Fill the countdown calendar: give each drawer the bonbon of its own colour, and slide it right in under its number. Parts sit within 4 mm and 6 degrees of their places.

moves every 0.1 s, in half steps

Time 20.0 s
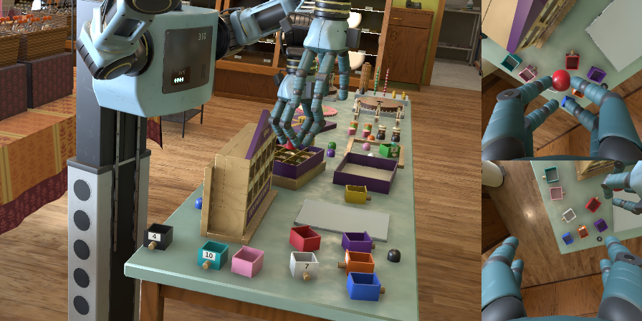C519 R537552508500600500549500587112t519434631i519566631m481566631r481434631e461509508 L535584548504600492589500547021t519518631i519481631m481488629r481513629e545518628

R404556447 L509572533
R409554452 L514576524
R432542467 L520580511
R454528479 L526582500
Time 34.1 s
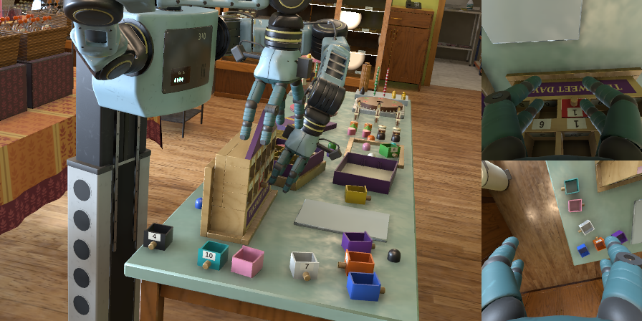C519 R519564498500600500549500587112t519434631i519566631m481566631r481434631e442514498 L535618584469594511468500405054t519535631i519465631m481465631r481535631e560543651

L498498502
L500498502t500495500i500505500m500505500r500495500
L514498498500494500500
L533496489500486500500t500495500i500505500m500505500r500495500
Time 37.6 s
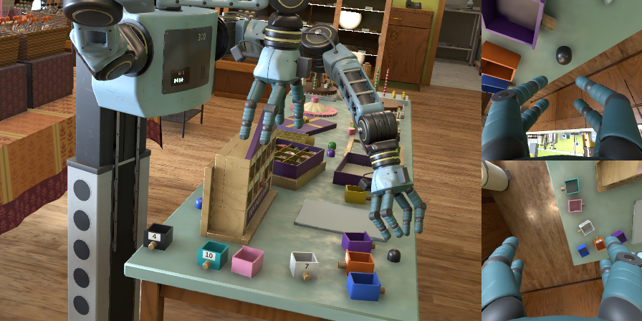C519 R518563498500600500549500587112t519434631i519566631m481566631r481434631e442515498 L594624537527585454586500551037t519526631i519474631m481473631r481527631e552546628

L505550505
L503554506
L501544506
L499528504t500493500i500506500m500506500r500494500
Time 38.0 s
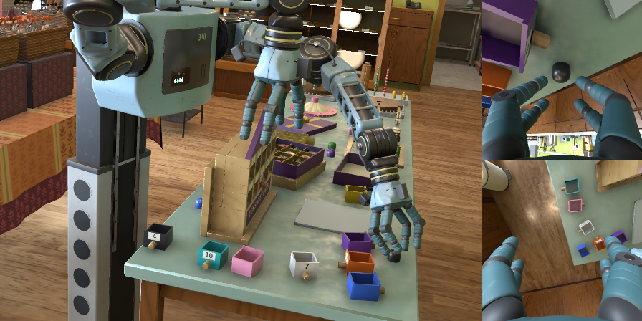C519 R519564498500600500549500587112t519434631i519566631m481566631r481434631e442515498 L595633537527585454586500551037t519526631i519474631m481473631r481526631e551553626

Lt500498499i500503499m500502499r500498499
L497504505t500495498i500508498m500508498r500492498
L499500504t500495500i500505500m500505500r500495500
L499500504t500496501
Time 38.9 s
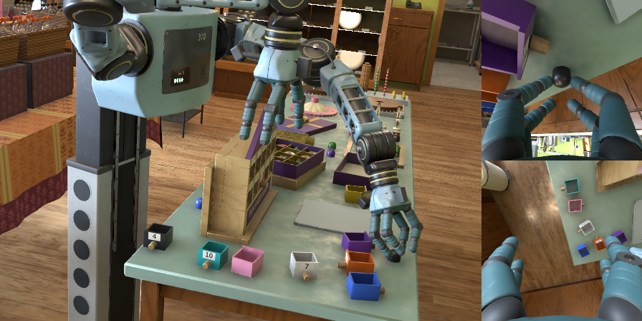C519 R519564498500600500549500587112t519434631i519566631m481566631r481434631e442515498 L595634537527585454586500551021t519518631i519481631m481484630r481515630e551554626

hold
hold
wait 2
L498496502
L498486502
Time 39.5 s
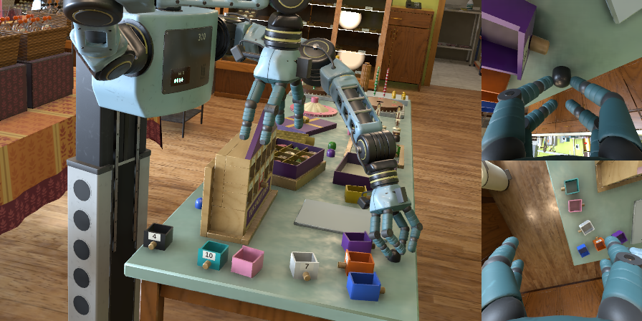C519 R519563498500600500549500587112t519434631i519566631m481566631r481434631e442515498 L595634537527585454586500551020t519518630i519482631m481487629r481513629e551554626

L498470502
L497444505e507458507
L497420505
L497404505
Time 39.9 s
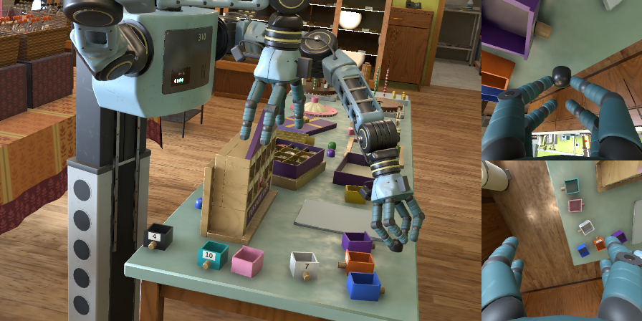C519 R519564498500600500549500587112t519434631i519566631m481566631r481434631e442515498 L595626537527584454586500551020t519518630i519482631m481487629r481513629e552548627

L497402505
L496422503502500500500
L499446504
L498472502
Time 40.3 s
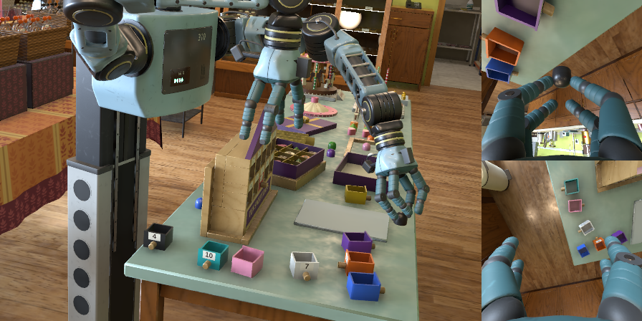C519 R518563498500600500549500587112t519434631i519566631m481566631r481434631e442515498 L595612537527585455586500551020t519518630i519482631m481487629r481513629e553539630

hold
L498496502
hold
hold
B498496500
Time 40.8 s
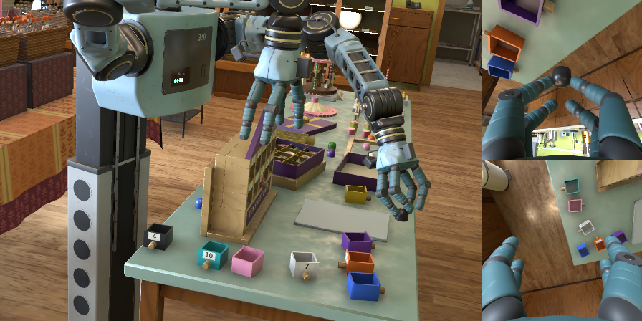C519 R519564498500600500549500587112t519434631i519566631m481566631r481434631e442515498 L595611537527585455586500551020t519518630i519482631m481487629r481513629e552538630

B491486500
B482474500
B475464500
B474461500
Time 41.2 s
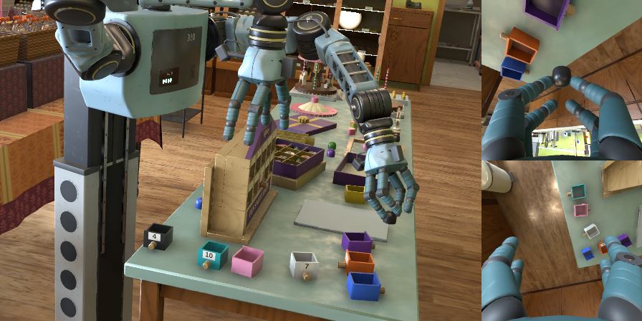C519 R509563493499600500549500587112t519434631i519566631m481566631r481434631e431515493 L585611533527585454586500551020t519518630i519482631m481487629r481513629e542538625

B477466500
B485477500
B494489500
B500491500
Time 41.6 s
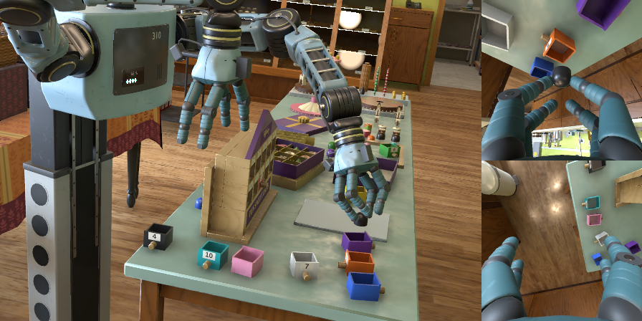C519 R495563486501600501549499587112t519434631i519566631m481566631r481434631e420514487 L571610525528585455586499551020t519518630i519482631m481487629r481513629e530539618

B502481500
B502467500
B502456500
B501451500
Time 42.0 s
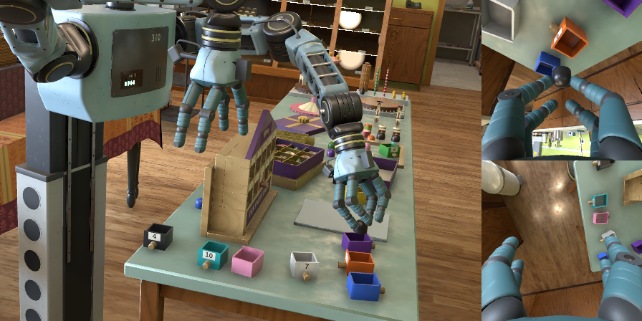C519 R492563476500600500549500587112t519434631i519566631m481566631r481434631e414515475 L568611515527585454586500551020t519518630i519482631m481487629r481513629e525538607

B501450500
B501455500
B502465501
B501478501
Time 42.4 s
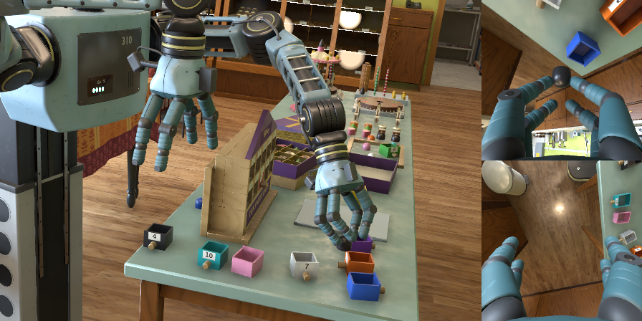C519 R482564457500600500549500587112t519434631i519566631m481566631r481434631e406514458 L558611497527585455586499551020t519518630i519482631m481487629r481513629e516538590

B500491500
L499496508498500500500
hold
hold
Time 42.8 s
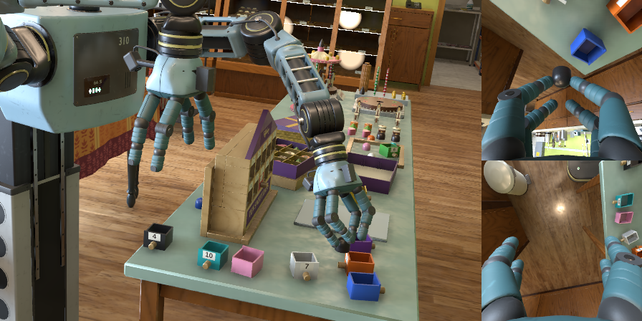C519 R481563457500600500549500587112t519434631i519566631m481566631r481434631e404514456 L557610496527585454586500551020t519518630i519482631m481487629r481513629e515538588

hold
L495500497
hold
hold
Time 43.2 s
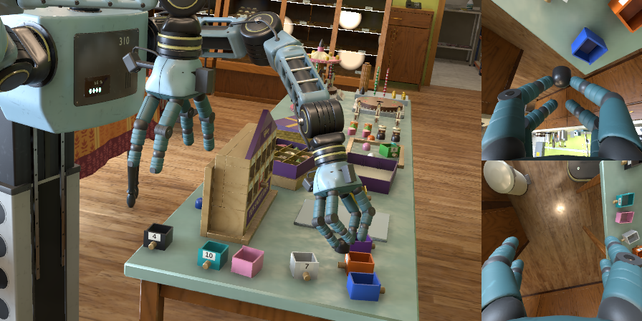C519 R481564456500600500549500587112t519434631i519566631m481566631r481434631e404515456 L557611495527585454586500551020t519518630i519482631m481487629r481513629e515538588

hold
hold
hold
hold
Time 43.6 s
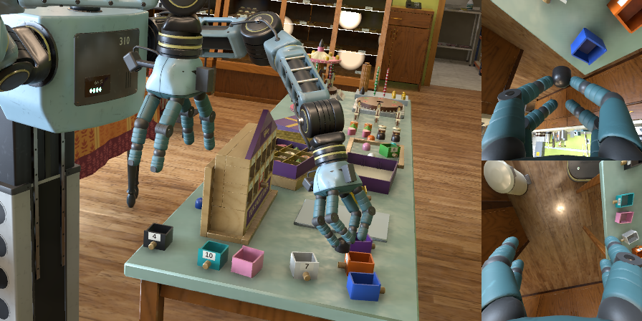C519 R481563456500600500549500587112t519434631i519566631m481566631r481434631e404515456 L557611495527585454586500551020t519518630i519482631m481487629r481513629e515538588

L485500508502510500500
L471500519504522501500
L447502533509546505500
L428504544513568506500
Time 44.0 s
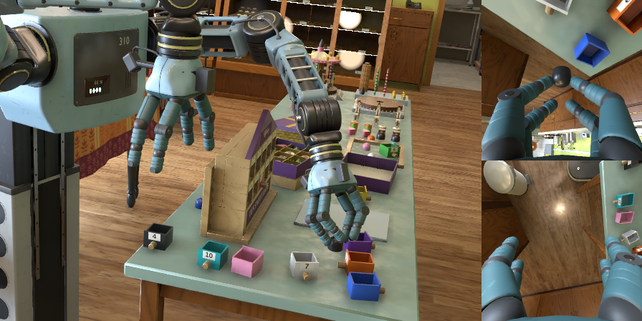C519 R481564456500600500549500587112t519434631i519566631m481566631r481434631e404515456 L553611498521586454592499540020t519518630i519482631m481487629r481513629e516538592

L416506546517588505500
L414506546519600503500
L416506544518606499500
L418506542516608497500
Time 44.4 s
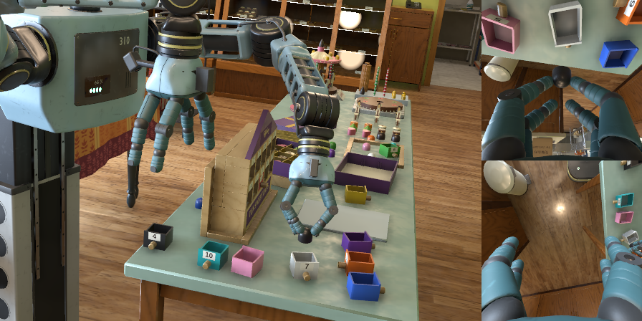C519 R481563456500600500549500587112t519434631i519566631m481566631r481434631e404515456 L538612505495591459599499485020t519518630i519482631m481487629r481513629e520541599

L421504539513608496500
L423506539513608496500
L425504537511608494500t500497500i500507498
L427506536507608495500
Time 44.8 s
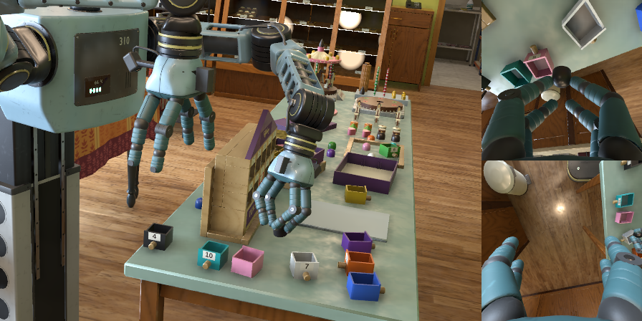C519 R481563456500600500549500587112t519434631i519566631m481566631r481434631e404515456 L524614512477594476570499428020t519518631i519482631m481487629r481513629e520544598

L427506536505610495500
L429506536502608498500
L429506536502608500500e490502475
L429506536501608504500
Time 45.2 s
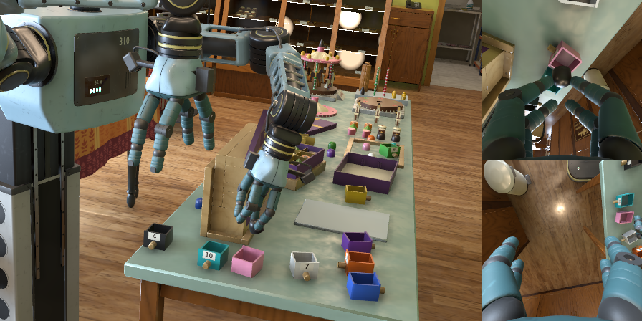C519 R481564456500600500549500587112t519434631i519566631m481566631r481434631e404515456 L511615518470595496511500401020t519519631i519482631m481487629r481513629e519545595

L429504536503608506500
L427506536503608508500
L425506537506606509500
L423506537508606511500
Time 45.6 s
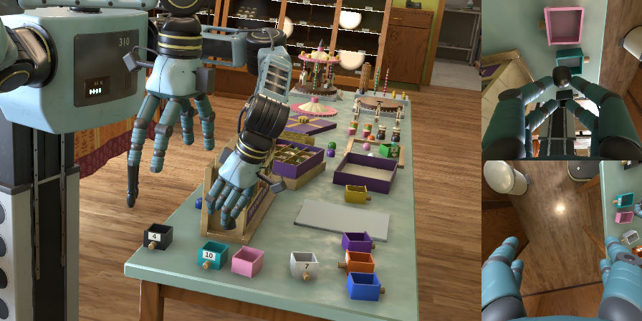C519 R481563456500600500549500587112t519434631i519566631m481566631r481434631e404515456 L499616525471594518447500415020t519519631i519482631m481487629r481513629e516546590

L421506537512606512500
L417506540514606512500
L412508543518604509500
L410508545519600507500e460500442
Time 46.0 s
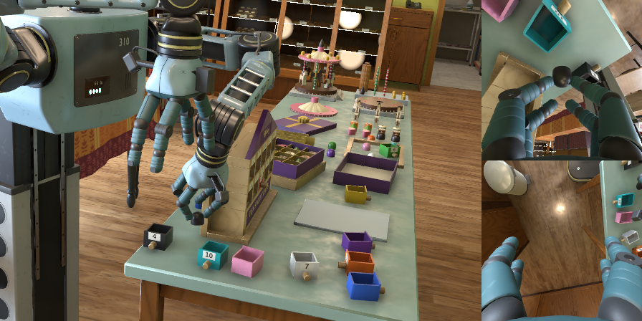C519 R481564456500600500549500587112t519434631i519566631m481566631r481434631e404515456 L485617532485590540407500464020t519519631i519482631m481487629r481513629e512547581

L414508542517588503500e458496444
L421506539514574502500
L438504532510552500500
L457502523508532501500
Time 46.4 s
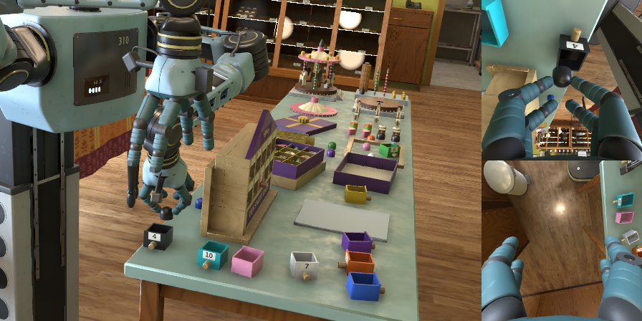C519 R481563456500600500549500587112t519434631i519566631m481566631r481434631e404515456 L471618539506586551401500511020t519519631i519482631m481487629r481513629e505547573

L478500514504516499500
L491500508
hold
hold
hold
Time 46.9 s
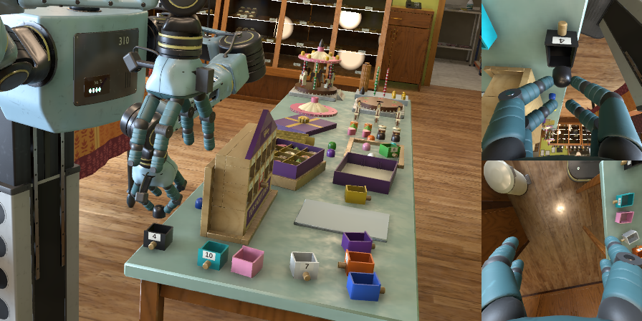C519 R481564456500600500549500587112t519434631i519566631m481566631r481434631e405515456 L468619540510585552402500519020t519519631i519482631m481487629r481513629e504547571

hold
L500512502500504500500
L502524502498508502500
L502536500498510502500
L500538502
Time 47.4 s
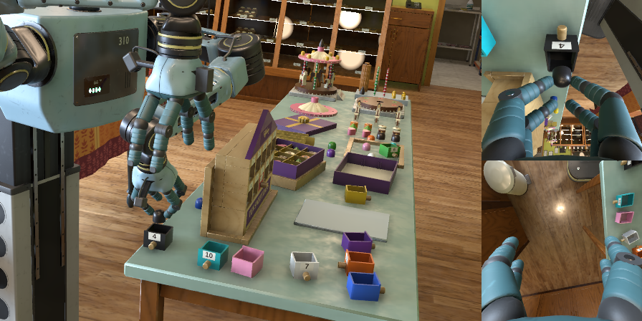C519 R481563456500600500549500587112t519434631i519566631m481566631r481434631e404515456 L469622540511585552402499522020t519519631i519482631m481487629r481513629e503548571

L500534502500504500500
L500524502i500504498
L500516502t500499500i500501500
L498508502t500501500i500499500m500499500r500501500
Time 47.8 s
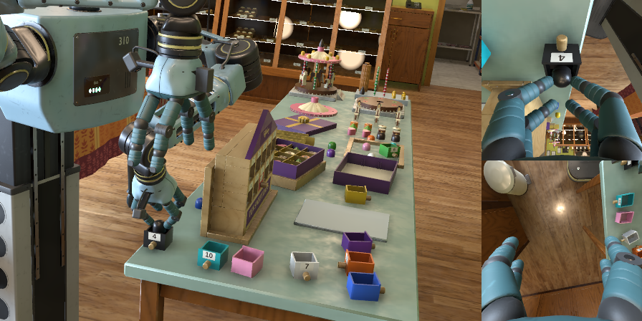C519 R481564456500600500549500587112t519434631i519566631m481566631r481434631e404515456 L469627540512585552403499524021t519519631i519482631m481487629r481513629e502551570

Lt500504500i500497500m500496500r500504500
Lt500506500i500495500m500494500r500506500
Lt500514500i500486500m500484502r500516502
Lt500511500i500488500m500485502r500516502
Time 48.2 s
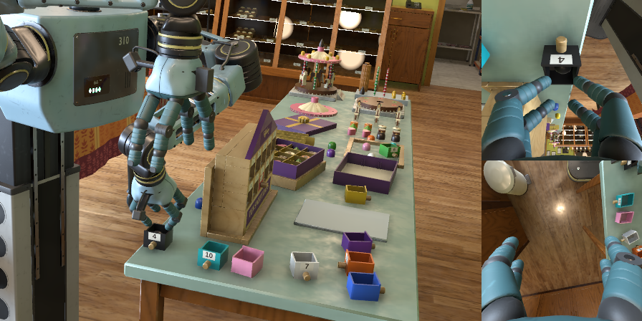C519 R481563456500600500549500587112t519434631i519566631m481566631r481434631e404515456 L469628540512585552403499524033t519525632i519476631m481481629r481519629e502551570

L500494502m500487502
L498488500496500501500
L496488490482500503500m500496500r500504500
L493492479467500507500
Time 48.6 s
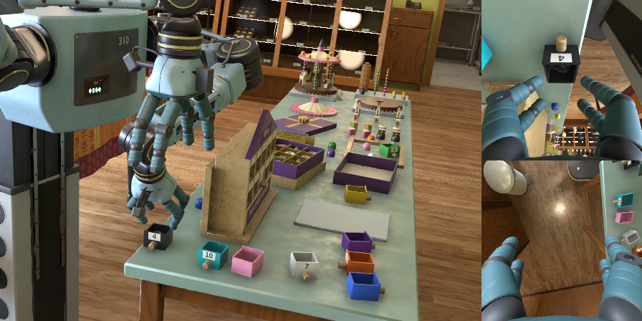C519 R481564456500600500549500587112t519434631i519566631m481566631r481434631e404515456 L469626539512587549403500524049t519533631i519468631m481468631r481531631e503550571

L490502473459500509500
L489510471463500510500
L493510479475500506500
hold
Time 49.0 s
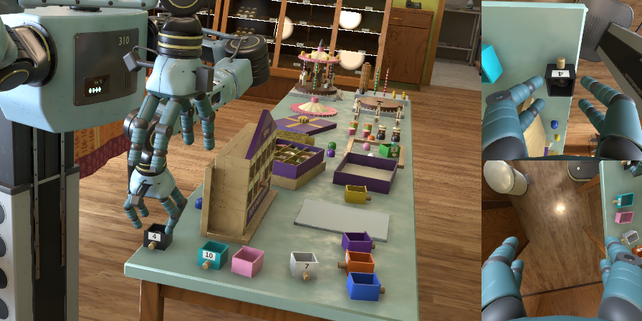C519 R481563456500600500549500587112t519434631i519566631m481566631r481434631e404515456 L467628534507595529403500524049t519533631i519467631m481467631r481533631e507549575

hold
hold
hold
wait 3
L501502504
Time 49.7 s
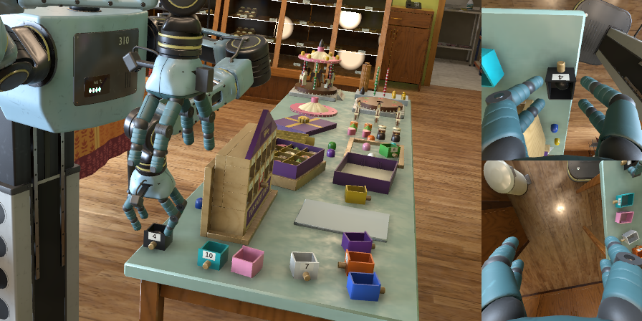C519 R481563456500600500549500587112t519434631i519566631m481566631r481434631e404515456 L467628533507596527403500524049t519533631i519467631m481467631r481533631e507549575

hold
hold
hold
L496512488
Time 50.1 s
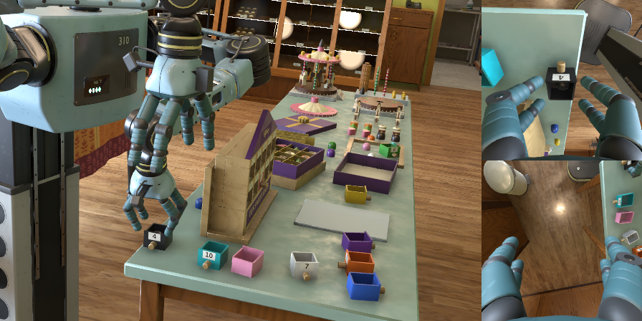C519 R481563456500600500549500587112t519434631i519566631m481566631r481434631e404515456 L467628533507596528403500524049t519533631i519467631m481467631r481533631e507549575

L492524475
L491536471
L492538477t500495500i500505500m500505500r500495500
L496530487
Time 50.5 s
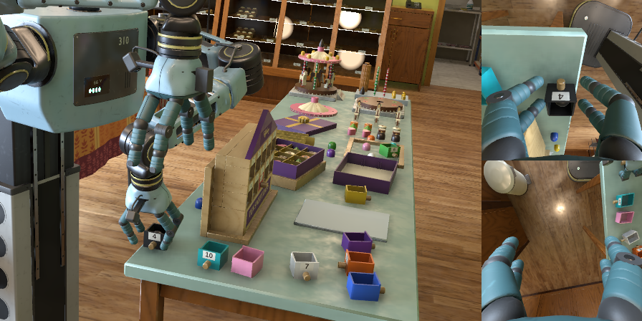C519 R481564456500600500549500587112t519434631i519566631m481566631r481434631e404515456 L466635528507596528403500524046t519531631i519469631m481469631r481531631e503553571

Lt500494500i500505500m500505500r500495500
Lt500494500i500505500m500501500r500499500
Li500505500m500499500r500501500
Lt500497499i500504499m500504499r500496499
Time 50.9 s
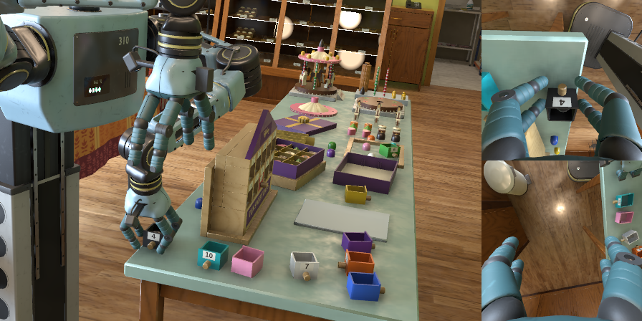C519 R481563456500600500549500587112t519434631i519566631m481566631r481434631e405515456 L466636528507596528403500524033t519524631i519475631m481470631r481531631e503554571

Lt500492497i500513496m500516496r500484496
Lt500486494i500522492m500526492r500474492
Lt500485494i500523491m500528490r500472491
L498490502504500499500t500492497i500513495m500525492r500475492
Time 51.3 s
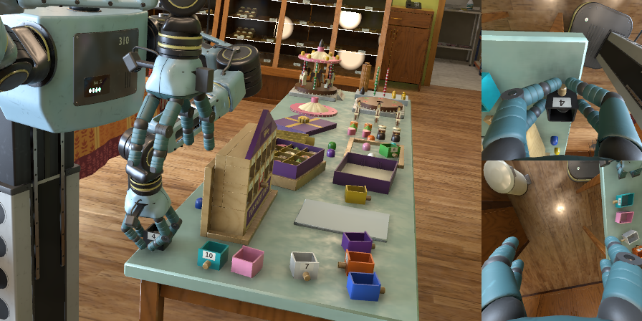C519 R481564456500600500549500587112t519434631i519566631m481566631r481434631e404515456 L466636528507596528403500524000t519510626i519495624m481472631r481528631e503554571

L500476502508500499500t500511505i500485506m500505501r500494501
L502450502505496505500m500506501r500493501
L512428502498490511500m500507500r500492500
L540422500492476513500m500509499r500490499
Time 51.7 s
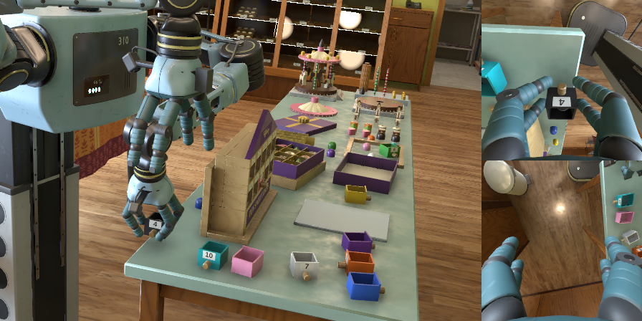C519 R481564456500600500549500587112t519434631i519566631m481566631r481434631e404515456 L467627527502596529402496520027t519522631i519479631m481471632r481529632e504551572

L574428496491464509500m500511499r500489499
L610444492495448507500m500512498r500488498
L636462488498436502500m500513498r500487498
L648478486500426500500m500514497r500486497
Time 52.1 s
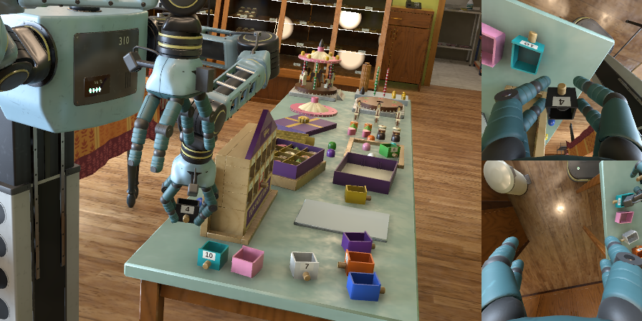C519 R481563456500600500549500587112t519434631i519566631m481566631r481434631e404515456 L486618525490596525401492488029t519523631i519477631m481471633r481529633e512547582

L650490488500422500500m500515497r500485497
L651496494500420500500m500516496r500484496
L650500502500418498500m500517496
L647500519500418498500m500518495r500483495
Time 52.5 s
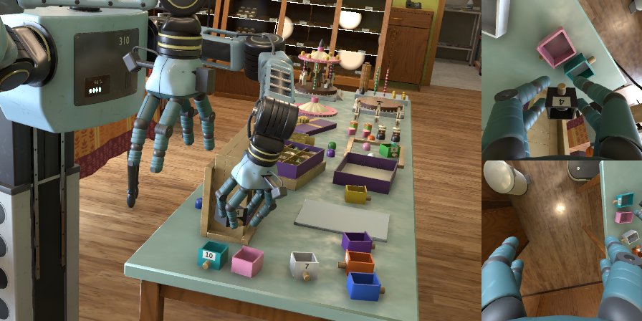C519 R481564456500600500549500587112t519434631i519566631m481566631r481434631e404515456 L513617524478596517419492443030t519523631i519477631m481471633r481528633e516548589

L638500538500420498500m500519495r500482495
L614500567502426498500m500520494r500481494
L588500591502434498500m500521494r500480494
Re506500501 L562500607500442498500m500522493r500479493e528488609
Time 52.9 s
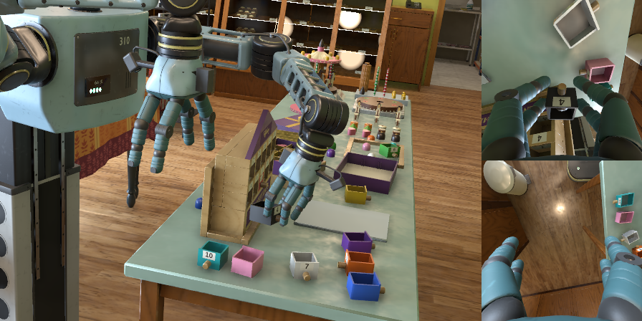C519 R481564456500600500549500587112t519434631i519566631m481566631r481434631e404515456 L532617535474596507451493413030t519523631i519477631m481472632r481528632e520549600

L542500611500450500500m500523493r500478493
L519502590507462503500m500523492
L500506563513474506500m500524491r500477492
L483506535515484508500m500525491r500476492
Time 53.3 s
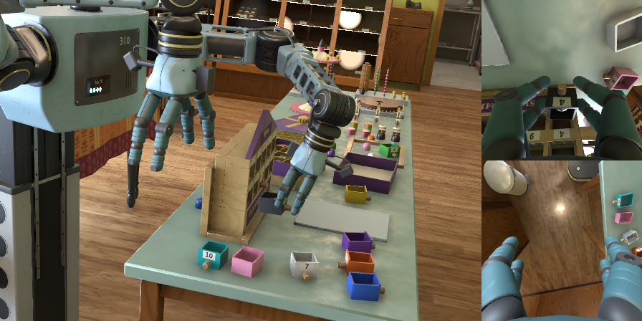C519 R481563456500600500549500587112t519434631i519566631m481566631r481434631e404515456 L536618550471596504472496404030t519523631i519477631m481472632r481529632e523547616

L474504516513490508500m500525491r500475491
L477500508m500526491r500474491
Lm500527490r500473490
L495498505502500500500m500528490r500472490
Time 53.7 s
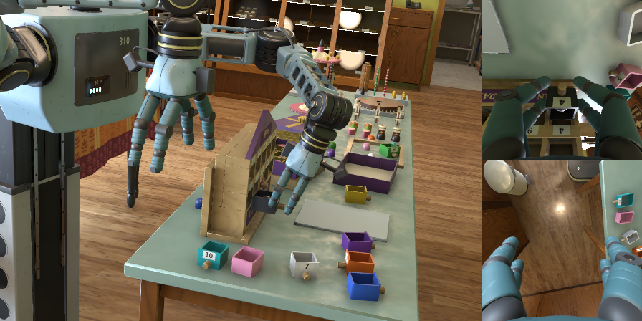C519 R481563456500600500549500587112t519434631i519566631m481566631r481434631e404515456 L532618551468594508475499403030t519523631i519477631m481472632r481528632e523548617

Lr500471490
Lm500529489r500470489
L498500500m500530489r500469489
Lm500531488r500469488
L498500498r500468488
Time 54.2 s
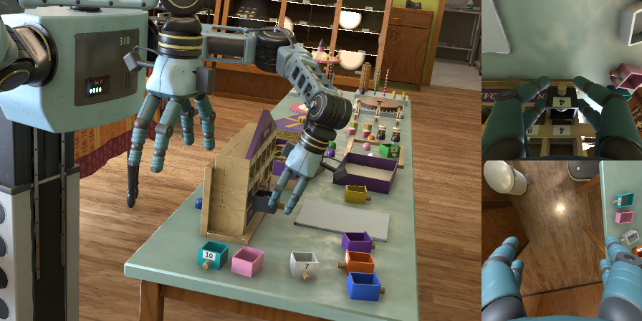C519 R481563456500600500549500587112t519434631i519566631m481566631r481434631e404515456 L532618551468594508475500403030t519523631i519477631m481472632r481528632e523548616

Lm500532487r500467487
Lm500533487r500466487
Lr500465486
Lm500534486
Lm500535486r500464485
Lm500535485r500463485
L498496502497498494500m500536485r500462484
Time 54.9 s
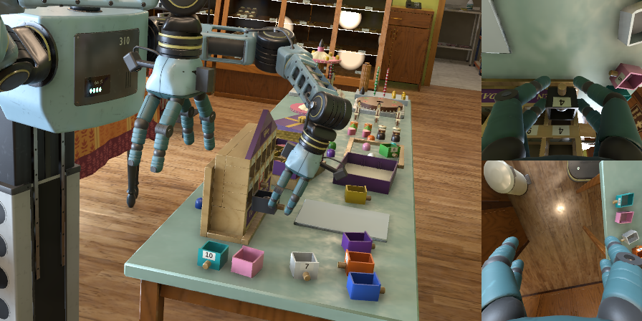C519 R481563456500600500549500587112t519434631i519566631m481566631r481434631e404515456 L532618551468594508475500403030t519523631i519477631m481472632r481528632e523548616

L498490502493498483500m500537484
L499486504493498479500r500461483
L499488504495498485500m500538483
L498496502500498498500m500539483r500460482
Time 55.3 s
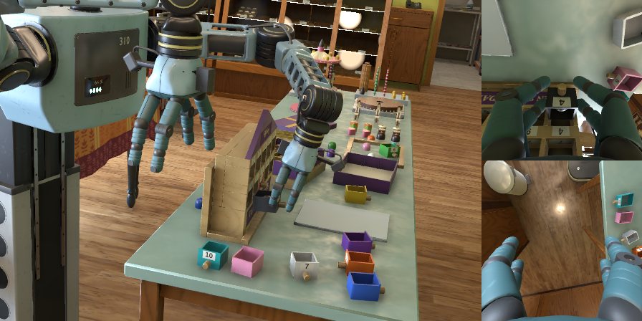C519 R481563456500600500549500587112t519434631i519566631m481566631r481434631e404515456 L533617551478597505476499403030t519523631i519477631m481472632r481528632e523545620

L498500500504498512500m500539482r500459481
L496502501505500515500m500540482
L494502503m500541481r500458481
L487500504501500506500
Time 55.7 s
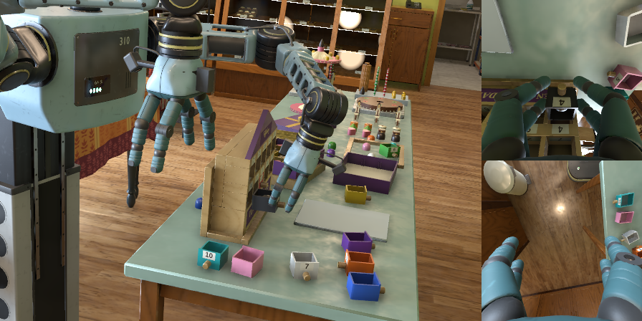C519 R481564456500600500549500587112t519434631i519566631m481566631r481434631e404515456 L532617551471596506477500403030t519523631i519477631m481472632r481528632e523547618

L477498508
L467498511
L461500512
L460500513
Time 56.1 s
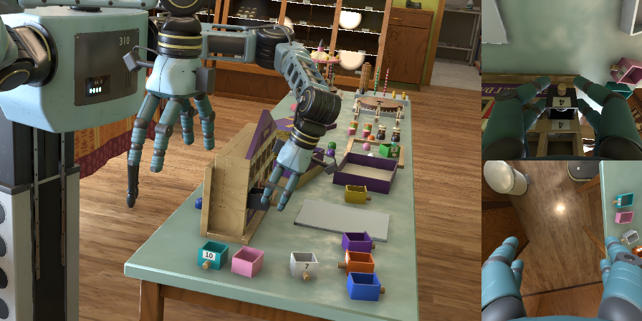C519 R481563456500600500549500587112t519434631i519566631m481566631r481434631e404515456 L527617552471595506477500403030t519523631i519477631m481472632r481528632e523546620

L461500510
L471500509t500513500i500487500m500531487r500469487
L481500505t500524500i500475500m500519494r500481494
L488500504t500525500i500475500m500513496r500487496
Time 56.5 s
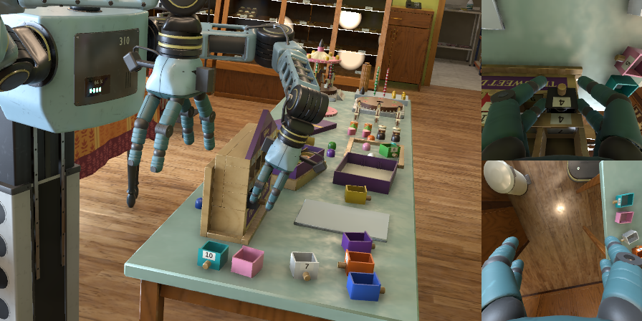C519 R481563456500600500549500587112t519434631i519566631m481566631r481434631e404515456 L522617553471595506477500403049t519534632i519468632m481472632r481528632e523546623

L494500503t500516499m500509497r500491497
L496502503i500491499m500506498r500494498
L498502502500500502500m500502499r500498499
Lm500498500r500502500
